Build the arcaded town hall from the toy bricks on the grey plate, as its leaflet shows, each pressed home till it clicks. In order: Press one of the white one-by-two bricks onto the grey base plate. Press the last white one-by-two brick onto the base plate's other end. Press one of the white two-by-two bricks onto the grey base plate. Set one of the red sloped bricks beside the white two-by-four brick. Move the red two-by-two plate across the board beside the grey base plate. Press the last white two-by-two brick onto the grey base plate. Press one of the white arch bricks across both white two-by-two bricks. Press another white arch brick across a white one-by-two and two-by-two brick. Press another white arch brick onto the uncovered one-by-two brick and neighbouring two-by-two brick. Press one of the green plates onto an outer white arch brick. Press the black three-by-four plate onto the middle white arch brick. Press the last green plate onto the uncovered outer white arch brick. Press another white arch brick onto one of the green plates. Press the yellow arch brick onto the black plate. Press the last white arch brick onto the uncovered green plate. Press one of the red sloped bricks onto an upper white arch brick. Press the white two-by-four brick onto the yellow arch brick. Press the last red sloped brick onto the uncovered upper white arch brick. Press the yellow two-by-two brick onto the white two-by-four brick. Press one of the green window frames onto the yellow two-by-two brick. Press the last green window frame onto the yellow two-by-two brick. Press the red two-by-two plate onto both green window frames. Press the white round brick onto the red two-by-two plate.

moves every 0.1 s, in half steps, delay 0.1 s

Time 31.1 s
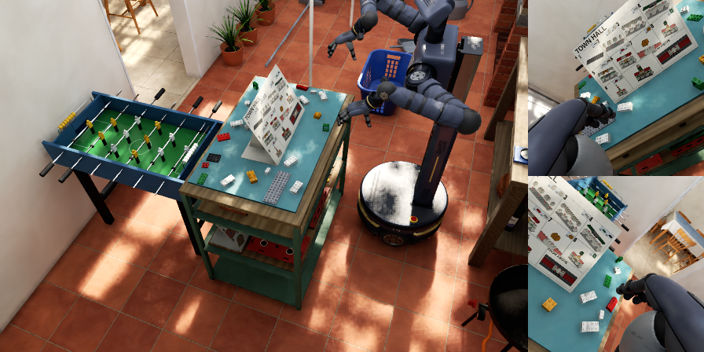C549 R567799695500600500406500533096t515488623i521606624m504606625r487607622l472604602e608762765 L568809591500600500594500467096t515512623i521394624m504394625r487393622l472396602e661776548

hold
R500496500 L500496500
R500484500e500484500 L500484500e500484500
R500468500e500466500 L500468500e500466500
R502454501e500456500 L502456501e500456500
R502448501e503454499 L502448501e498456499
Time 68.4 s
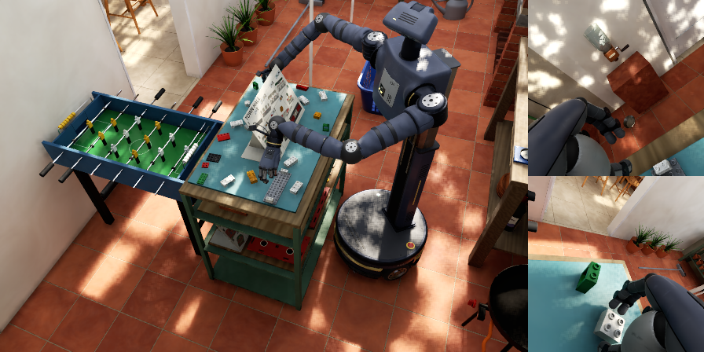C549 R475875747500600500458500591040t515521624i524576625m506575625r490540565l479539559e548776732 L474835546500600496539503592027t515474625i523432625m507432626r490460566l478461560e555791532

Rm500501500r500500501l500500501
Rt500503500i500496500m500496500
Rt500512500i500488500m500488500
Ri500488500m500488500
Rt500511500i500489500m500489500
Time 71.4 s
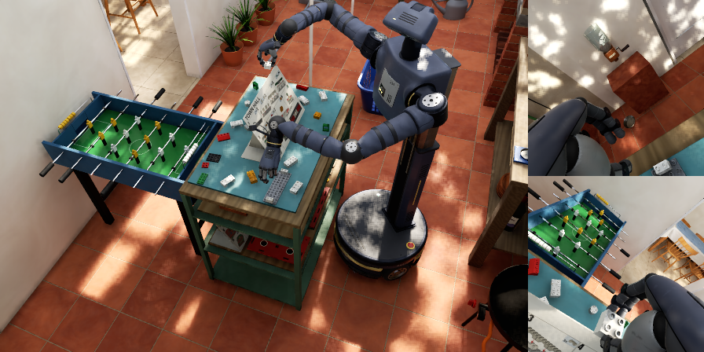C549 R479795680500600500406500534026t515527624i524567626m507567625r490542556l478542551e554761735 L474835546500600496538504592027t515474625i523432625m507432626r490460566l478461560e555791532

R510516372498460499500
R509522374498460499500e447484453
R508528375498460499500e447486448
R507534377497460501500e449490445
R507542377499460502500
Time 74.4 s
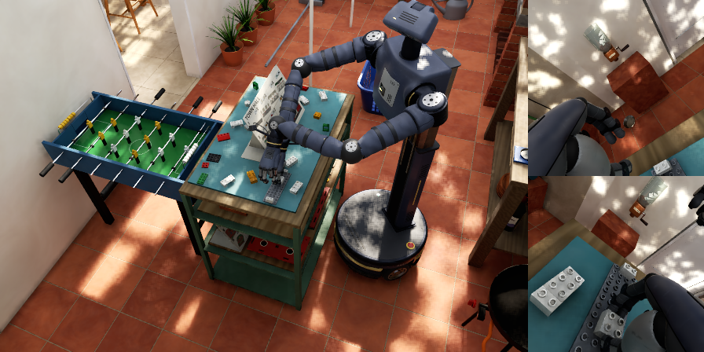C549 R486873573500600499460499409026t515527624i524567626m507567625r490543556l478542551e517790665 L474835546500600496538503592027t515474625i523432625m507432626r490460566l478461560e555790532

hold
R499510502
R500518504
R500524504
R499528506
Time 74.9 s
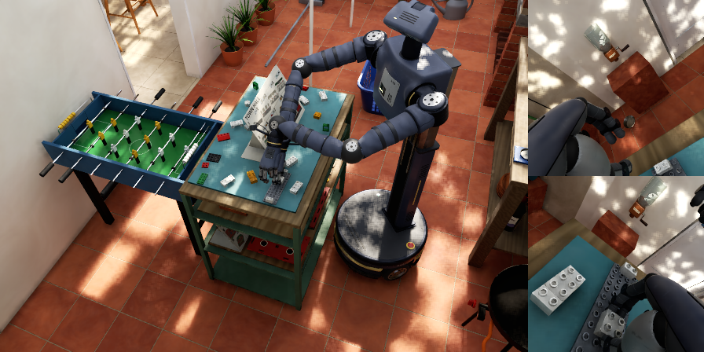C549 R486874573499600498460498408025t515527624i524567626m507567625r490543556l478542551e517791665 L474835546500600496538504592027t515474625i523432625m507432626r490460566l478461560e555790532

R499526506
hold
hold
R498512504t502524492i498487497m499488496 L495488497
R499502502t501509498i499496499m500496499 L496470498
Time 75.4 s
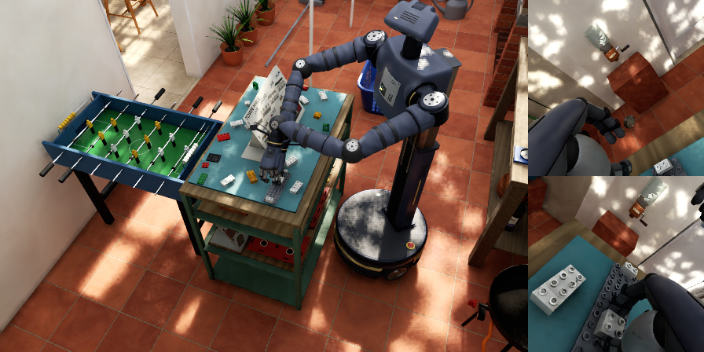C549 R486874573499600498460498408025t515527624i524567626m507567625r490543556l478542551e517791664 L475834546500600496538504592027t515474625i523432625m507432626r490460566l478461560e555790532

R500500500t500499500i500501500m500501500 L496446498
R500500500t500498500i500502500m500502500 L499426502
R499498502t500498500i500503500m500503500 L501406503
R499496502t500497500i500504500m500504500 L502394501
R500484500t500492500i500507500m500508500r500498503l500499504 L500388500
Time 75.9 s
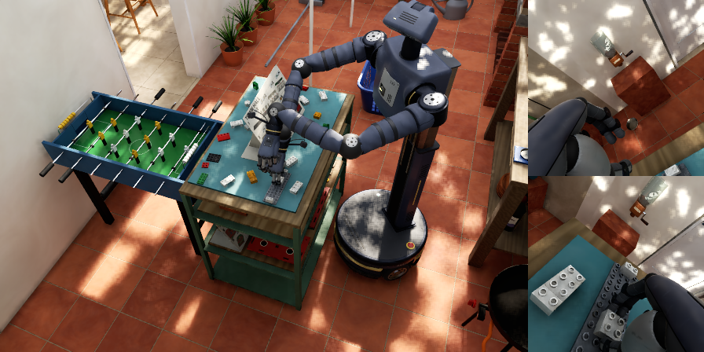C549 R486873573500600499460499408032t515524624i524570626m507570625r490543556l478542551e517791664 L474815546500600496539504592027t515474625i523432625m507432626r490460566l478461560e554783531

R500470500t500493500m499505500r500497504l500499503 L500392500e492426503
R505450504t500496500r500499505l501498506 L500404500
R516436512r500499503l500500503 L501418498e500426504
R536434531l500500503 L502438501e500432504
R558442550r500500502l500500502 L500456500e505450503
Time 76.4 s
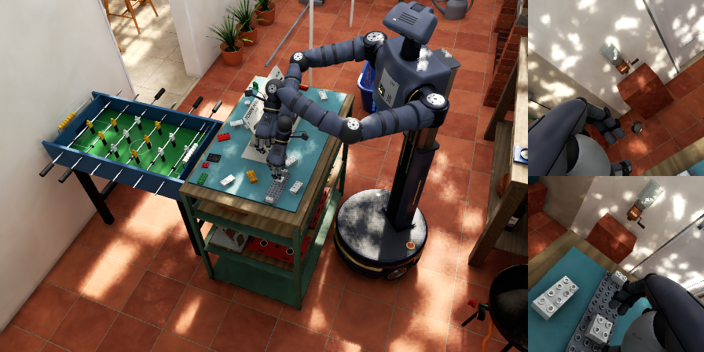C549 R488861575499600499460499409044t515517624i524577626m506576625r490541561l478540556e516785669 L474789546500600496539504592027t515474625i523432625m507432626r490460566l478461560e552764532

R573458561r500500502 L501478503
R578476564r500500502
R570490558r500500502l501500501
R559498548r500500502
R545500535r500500502 L499502497
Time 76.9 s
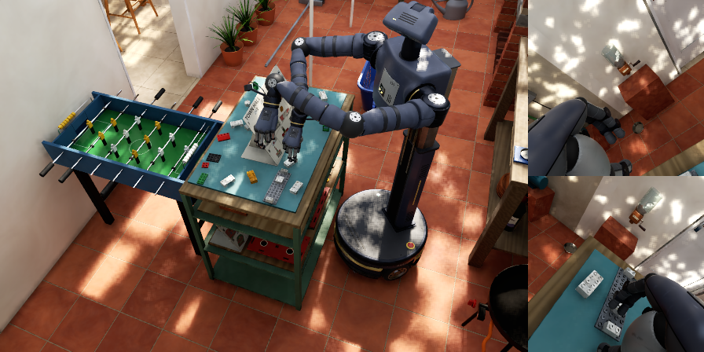C549 R507853591499600499459498409044t515517624i524577626m506576625r490540564l479540558e518780689 L474785546500600496539504592027t515474625i523432625m507432626r490460566l478461560e552758533

R531502524l500499501
R516502512
hold
hold
hold
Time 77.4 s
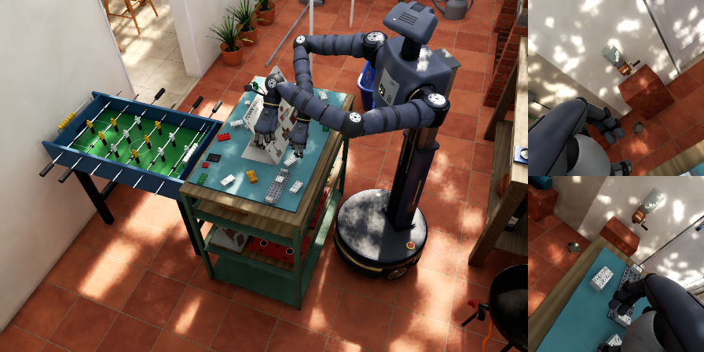C549 R513853596500600499460499409044t515517624i524577626m506576625r490540566l479539559e521781695 L474785546500600496539504592027t515474625i523432625m507432626r490460566l478461560e552758533

R500500500
B500500505
B500500514
B501500526
R502500496500498500500 L503500495502498501500 B501500535
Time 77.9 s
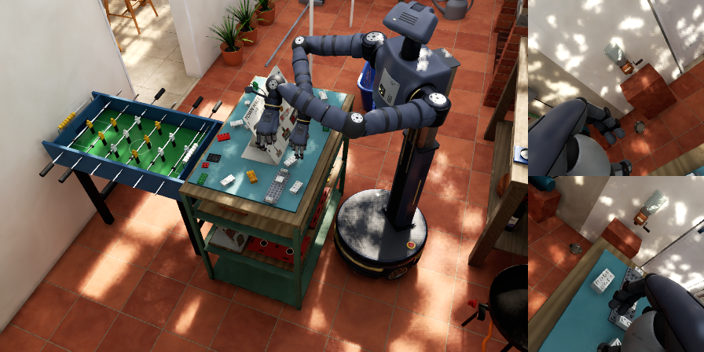C549 R513853593500600499462499407044t515517624i524577626m506576625r490540566l479539559e519781693 L476785542500600496536504593027t515474625i523432625m507432626r490460566l478461560e554758531

R501500494 B500500543
B500500551
L503498499 B500500559
B499500565
B499500570
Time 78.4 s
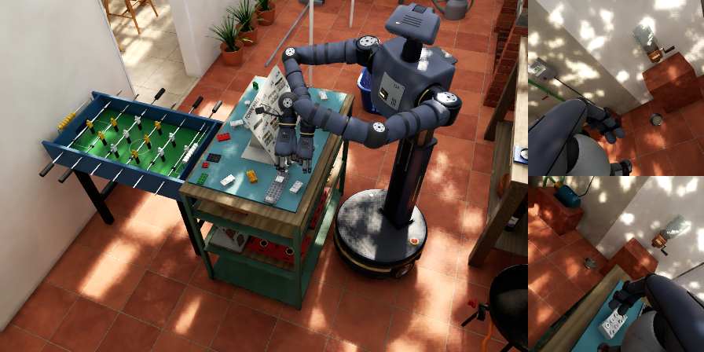C549 R520853570500600499481499402044t515517624i524577626m506576625r490540566l479539559e507781672 L493785513501600497517503599027t515474625i523432625m507432626r490460566l478461560e570758519

R504500497 L504500497 B499500575
B499500577
B499500579
B499500579
B499500578
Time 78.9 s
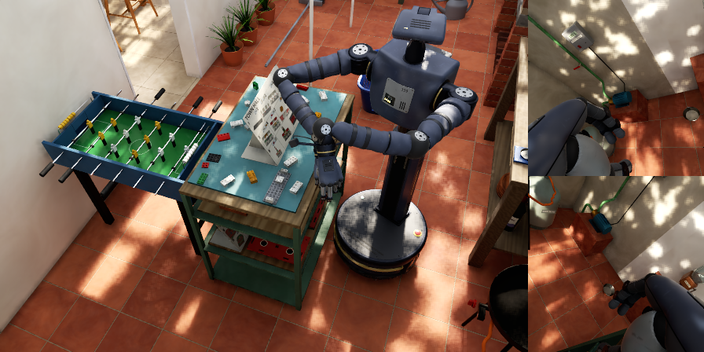C549 R538853540500600499511499401044t515517624i524577626m506576625r490540566l479539559e496781635 L529785478501600497488503599027t515474625i523432625m507432626r490460566l478461560e600758505

B499501575
B499501572
B498501567
B498501561
L498498504 B499501555
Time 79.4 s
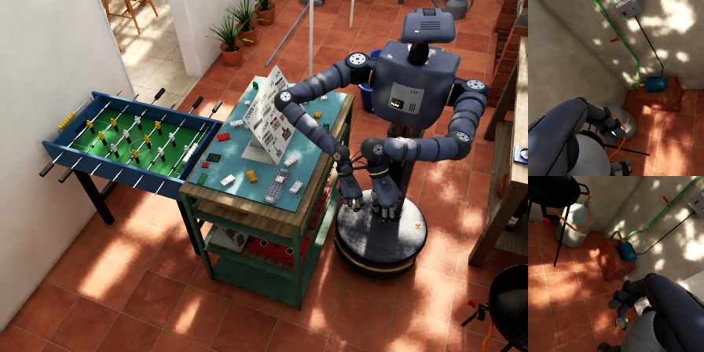C549 R563853518501600499537499407044t515517624i524577626m506576625r490540566l479539559e497781597 L571785455502600498461503592027t515474625i523432625m507432626r490460566l478461560e633758502

B499501546
R497500501 B499501536
B499501528
L496498503 B499501519
L496498503
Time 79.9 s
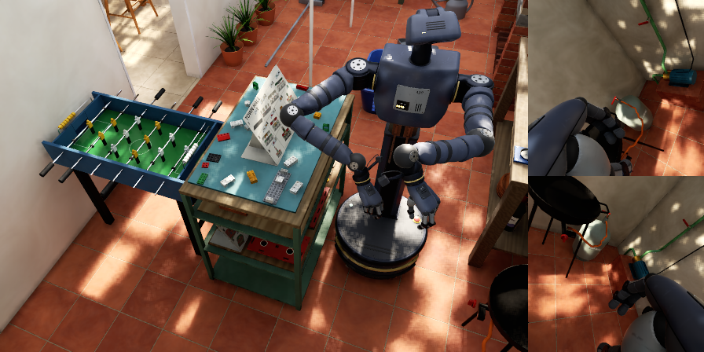C549 R578853509501600499551499414044t515517624i524577626m506576625r490540566l479539559e502781576 L595785449502600498448503585027t515474625i523432625m507432626r490460566l478461560e652758504

R496498503 L496500503 B502501501
B508501499
B516501498
R501504494 B523501494
B529500491
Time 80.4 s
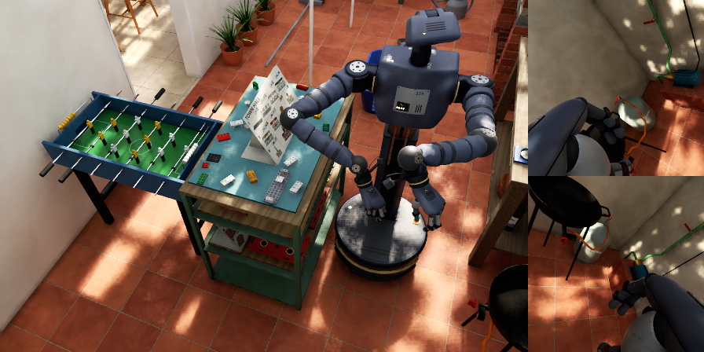C549 R579853505501600499553498415044t515517624i524577626m506576625r490540566l479539559e502781569 L598784445502600497446503584027t515474625i523432625m507432626r490460566l478461560e653758501

B535500489
B541500489
B546499490
L499500497 B551499490
B555499492
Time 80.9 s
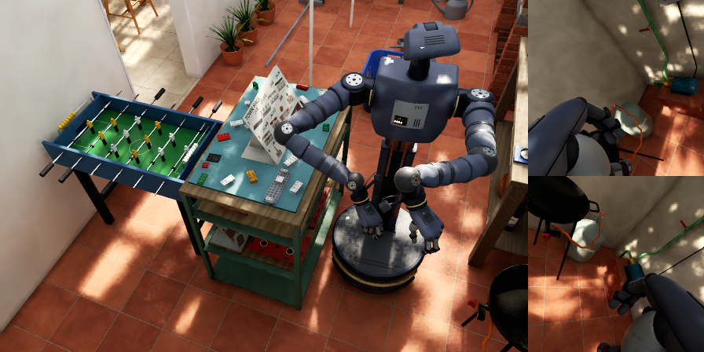C549 R572853484501600499552499415044t515517624i524577626m506576625r490540566l479539559e495781550 L590785424502600498446503584027t515474625i523432625m507432626r490460566l478461560e647758482

B559498493
B562498493
B564498495
B565498497
B566498498
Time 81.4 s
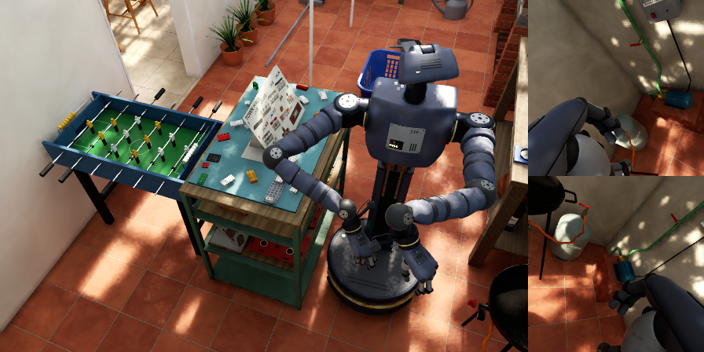C549 R560853452501600499551499414044t515517624i524577626m506576625r490540566l479539559e485781520 L577785391502600498447503585027t515474625i523432625m507432626r490460566l478461560e635758450

B566498500
B565498501
B563499502
B561499503
B558499502
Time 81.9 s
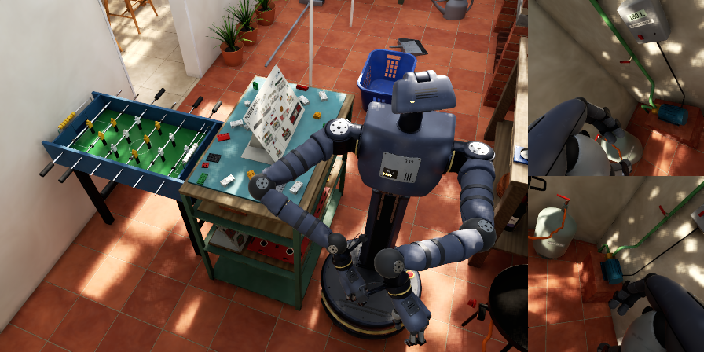C549 R547853418501600499551499414044t515517624i524577626m506576625r490540566l479539559e473781487 L565785357503600498448503585027t515474625i523432625m507432626r490460566l478461560e623758416

B554499501
B549499502
B544499502
B539499502
B533499502
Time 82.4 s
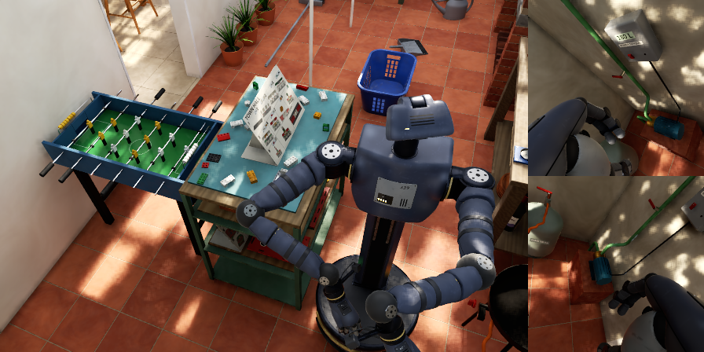C549 R538854392501600499550499414044t515517624i524577626m506576625r490540566l479539559e463781460 L555785331503600498448503585027t515474625i523432625m507432626r490460566l478461560e613758389

B527499503
B520499503
B513499502
B506499501
hold
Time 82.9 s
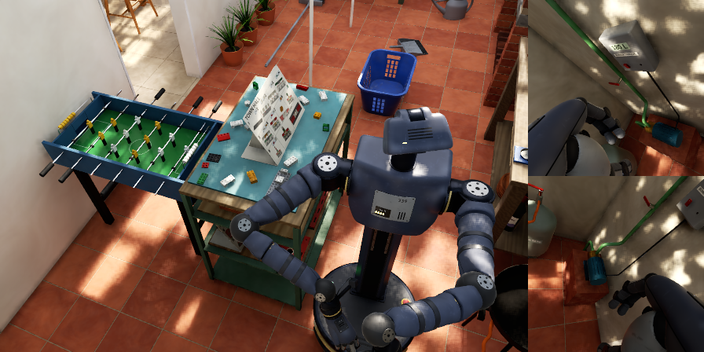C549 R535854381501600499551499414044t515517624i524577626m506576625r490540566l479539559e459781447 L552785320503600498448503585027t515474625i523432625m507432626r490460566l478461560e609758376

hold
hold
hold
hold
hold
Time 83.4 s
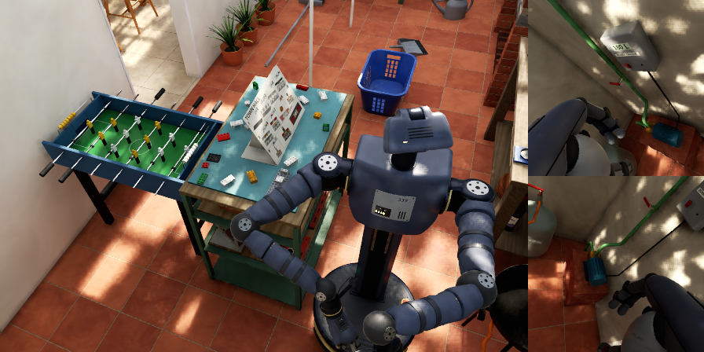C549 R535853381501600499551499414044t515517624i524577626m506576625r490540566l479539559e459781446 L552785321502600498447503585027t515474625i523432625m507432626r490460566l478461560e609758376

hold
hold
B500500499
B503500496
B507500489
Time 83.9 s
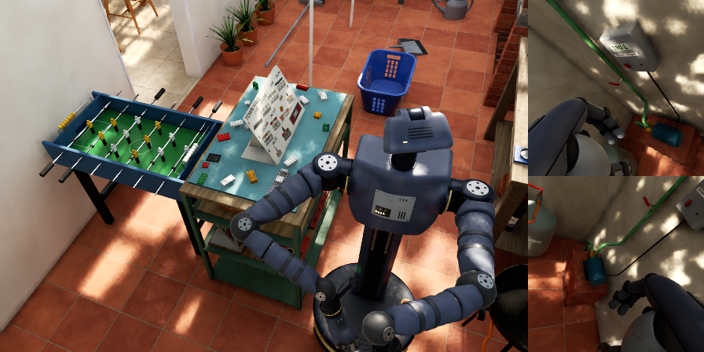C549 R535853381501600499551499414044t515517624i524577626m506576625r490540566l479539559e459781447 L552785321502600498448503585027t515474625i523432625m507432626r490460566l478461560e609758376

B511500482
B515500476
B519500470
L496500500 B523499464
R497500501 B526499458
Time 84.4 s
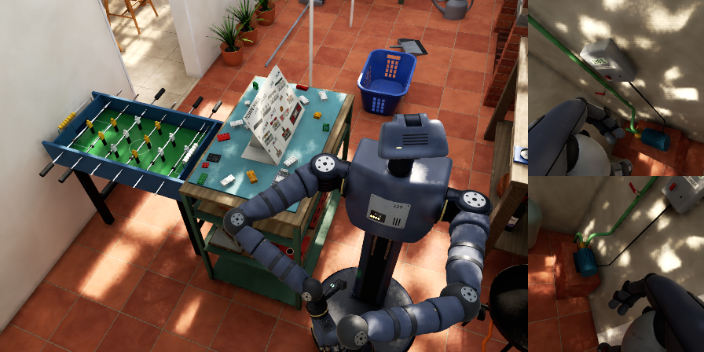C549 R521853380501600499542499409044t515517624i524577626m506576625r490540566l479539559e453781452 L532785318502600498457503590027t515474625i523432625m507432626r490460566l478461560e597758368

B530499453
B533499448
L496502498 B536498441
B538498435
L496500503 B540498431
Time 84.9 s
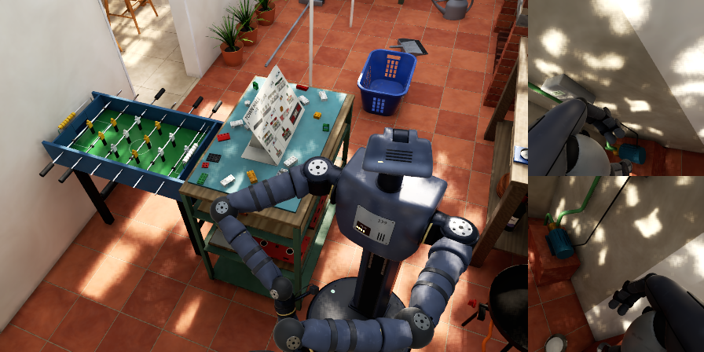C549 R492853380500600499521499402044t515517624i524577626m506576625r490540566l479539559e441781464 L489785316501600497477503597027t515474625i523432625m507432626r490460566l478461560e565758353

B542497427
B544497423
L496500503 B545497422
B546497420
R499500502 B547496417
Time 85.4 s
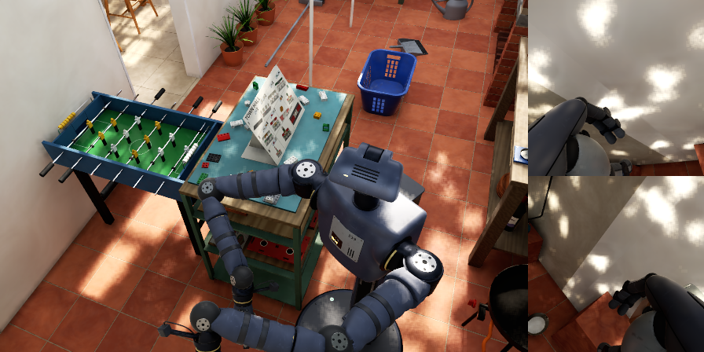C549 R453853390500600499493499400044t515517624i524577626m506576625r490540566l479539559e429781485 L432785330501600497506503600027t515474625i523432625m507432626r490460566l478461560e516758344

B548496417
L500498504 B547496419
B546496420
B546496421
B545496424
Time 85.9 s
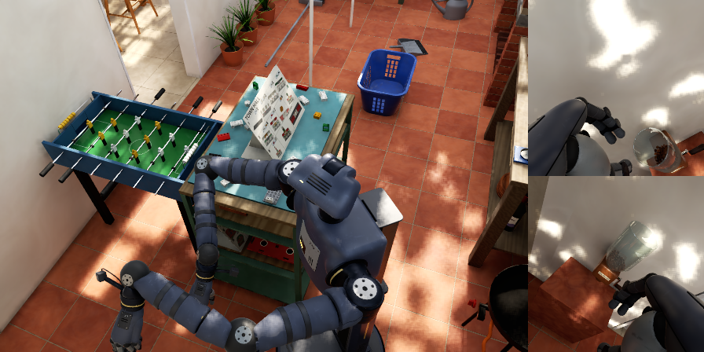C549 R417853414500600499461499408044t515517624i524577626m506576625r490540566l479539559e424781512 L378785364500600497537503593027t515474625i523432625m507432626r490460566l478461560e462758350

B543497427
B541497431
B538497435
B536497439
L504498500 B533497445
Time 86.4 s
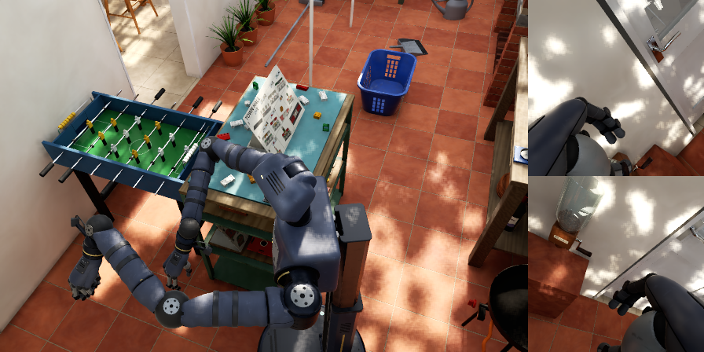C549 R392853444500600499437499422044t515517624i524577626m506576625r490540566l479539559e426781536 L341785406499600497561503579027t515474625i523432625m507432626r490460566l478461560e417758370

B530498451
B527498458
R502498496 L502498496 B523498464
B519499470
L504498495 B516499477
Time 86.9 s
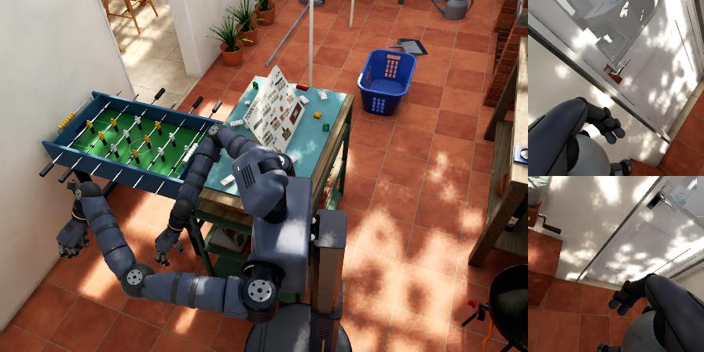C549 R381853466499600499424499435044t515517624i524577626m506576625r490540566l479539559e432781551 L324785439499600497575503566027t515474625i523432625m507432626r490460566l478461560e390758391

B512499482
R502500496 L502498496 B507499488
L502498496 B503499494
B505499494
L504498497 B513499489
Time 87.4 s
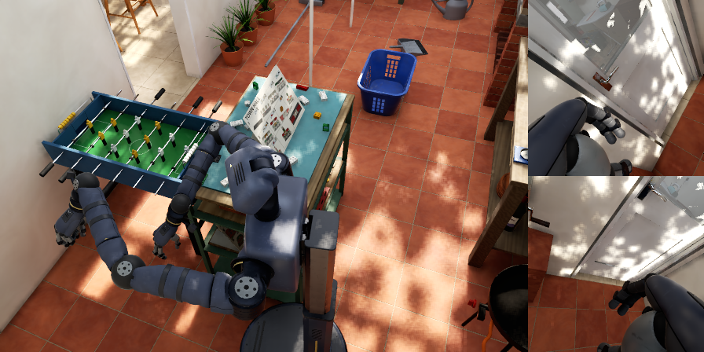C549 R378853472499600499421499439044t515517624i524577626m506576625r490540566l479539559e433781556 L320785448498600497578503563027t515474625i523432625m507432626r490460566l478461560e382758398

B525499483
B536499481
B545499478
R492504503 L489506504 B552499474
B557499470
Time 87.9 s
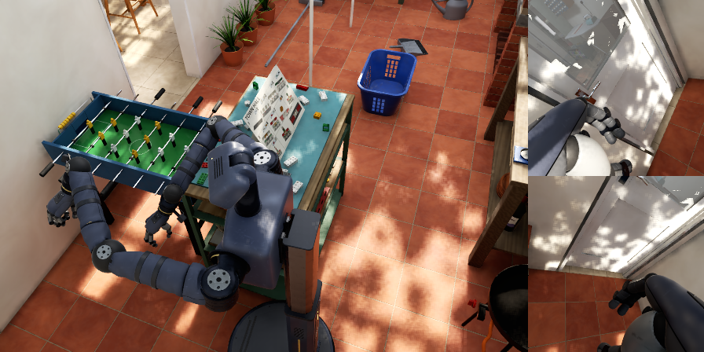C549 R365853488499600499415499447044t515517624i524577626m506576625r490540566l479539559e430781564 L305785469498600498584503554027t515474625i523432625m507432626r490460566l478461560e365758411

B558499468
B557499468
L503500504 B553499469
B547500472
B538500478
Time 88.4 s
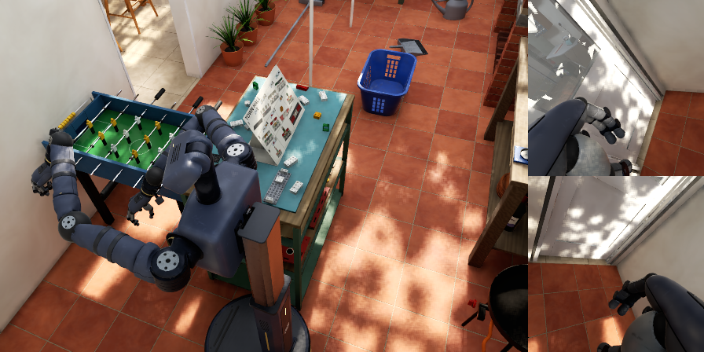C549 R343854514499600499409499459044t515517624i524577626m506576625r490540566l479539559e418781580 L281785504498600498590503543027t515474625i523432625m507432626r490460566l478461560e333758438

B528500483
L506494492 B517501490
B506501497
B500501495
B499501488
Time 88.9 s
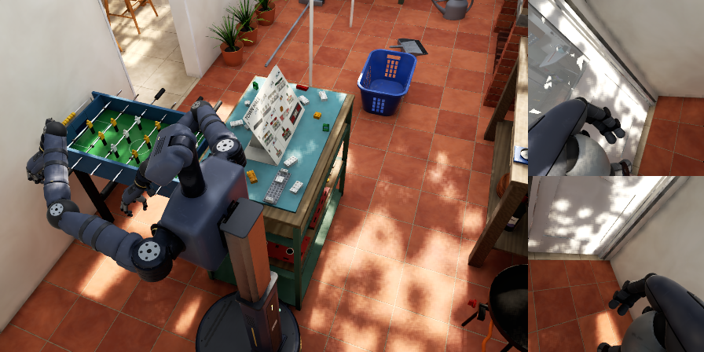C549 R336854523499600499407499463044t515517624i524577626m506576625r490540566l479539559e413781588 L273785515498600498592503539027t515474625i523432625m507432626r490460566l478461560e320758450

B499501481
B499501476
L501502507 B500501472
B501501467
B500501463
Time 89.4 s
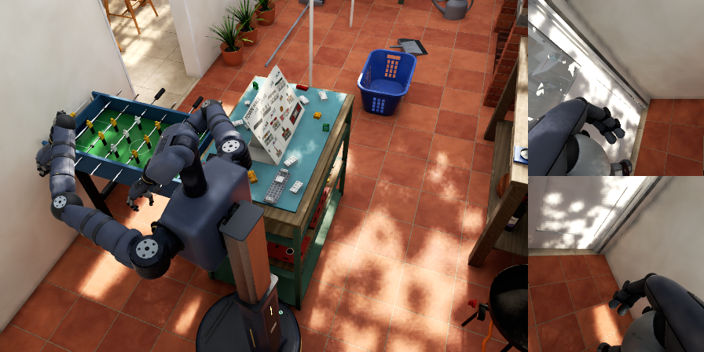C549 R343853530499600499405499470044t515517624i524577626m506576625r490540566l479539559e422781589 L280785527497600498595503531027t515474625i523432625m507432626r490460566l478461560e321758457

B500501458
B500501453
R501500503 B500501448
L503500504 B500501443
R502500501 B500501439
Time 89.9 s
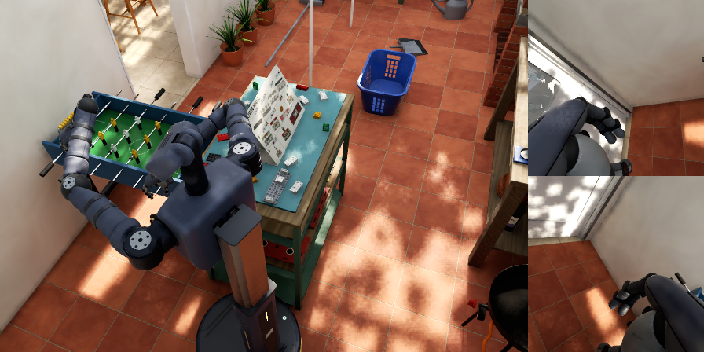C549 R357853545499600500401499488044t515517624i524577626m506576625r490540566l479539559e445781589 L295785553497600499599503514027t515474625i523432625m507432626r490460566l478461560e323758477

B500501436
R503498499 B500501433
B500501429
L502500501 B500501426
B500501423
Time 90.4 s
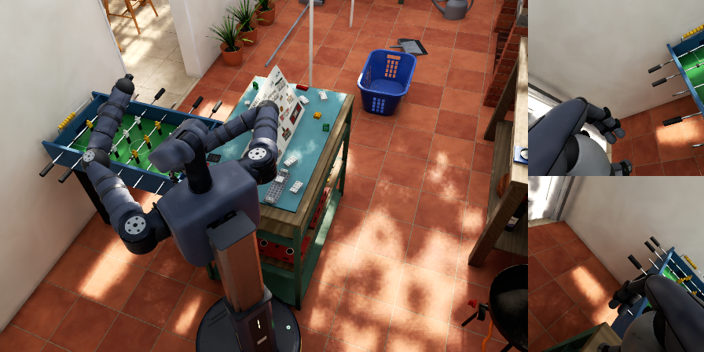C549 R384853562499600500401499514044t515517624i524577626m506576625r490540566l479539559e478781582 L325785586497600499599503488027t515474625i523432625m507432626r490460566l478461560e332758504

B500501421
B500501419
R501500498 L501498498 B501501418
B501501416
B500501415
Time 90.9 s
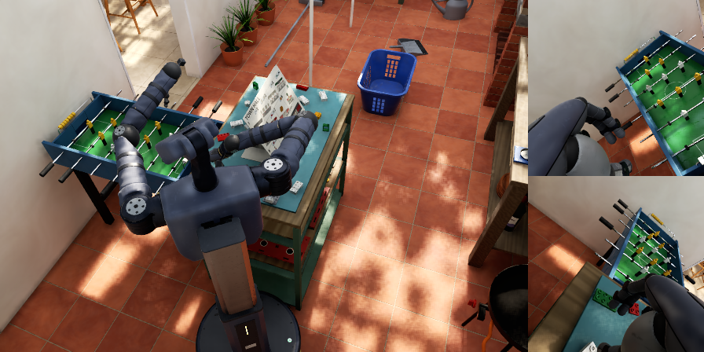C549 R419853573499600500410499543044t515517624i524577626m506576625r490540566l479539559e515781563 L371785613497600500591503459027t515474625i523432625m507432626r490460566l478461560e352758533

B500501415
B501501416
B501501416
B501501416
B501501417
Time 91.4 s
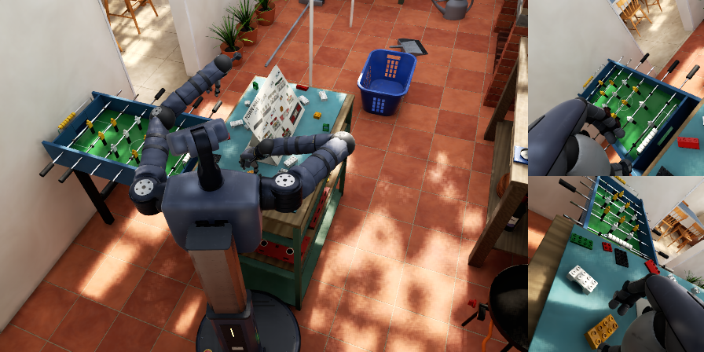C549 R458853571499600501428499570044t515517624i524577626m506576625r490540566l479539559e546781532 L426785626497600501573503432027t515474625i523432625m507432626r490460566l478461560e382758555

B501501419
B500501421
B500501424
B501501427
B501501430
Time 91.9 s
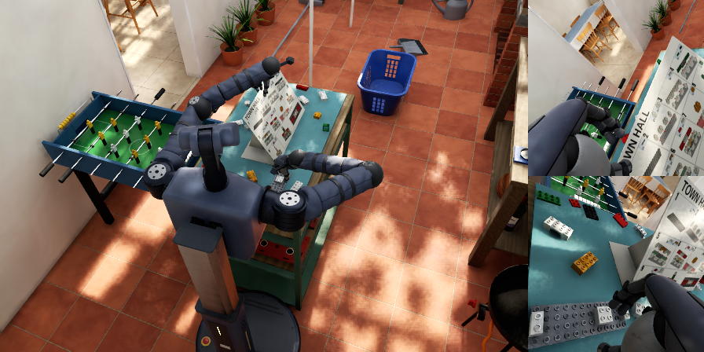C549 R492853559499600501453499588044t515517624i524577626m506576625r490540566l479539559e564781494 L478785620497600502549503413027t515474625i523432625m507432626r490460566l478461560e415758567

B501501432
L497500501 B501501437
B501501441
B501501445
B501502449
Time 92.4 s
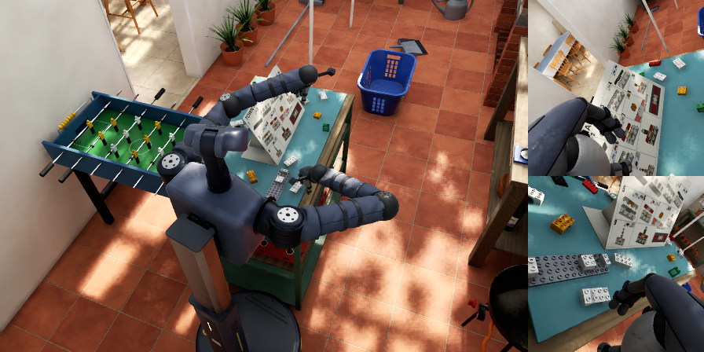C549 R516853542499600501476499597044t515517624i524577626m506576625r490540566l479539559e570781461 L517785605498600503526503404027t515474625i523432625m507432626r490460566l478461560e444758568

B501502454
B501502459
R497500501 L497500501 B501502464
B500502469
B500502475
